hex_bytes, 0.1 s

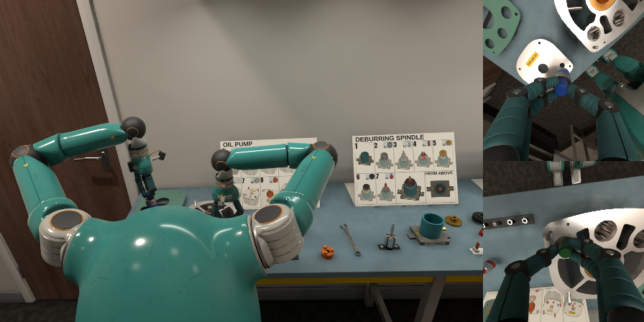R -88 689 883, -1 100 0, -100 -1 10, 13, tips 0 -15 145, 12 14 146, -12 16 146. L -344 570 893, 1 100 0, 62 -1 -78, 9, tips 0 13 145, 12 -14 146, -12 -14 146. Base. Camera 828, -3 46 89, 100 6 0

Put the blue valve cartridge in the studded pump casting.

800800800800800800D118007BC801800849800800843800800800800800800800FFF800800800800800800800800800800800800
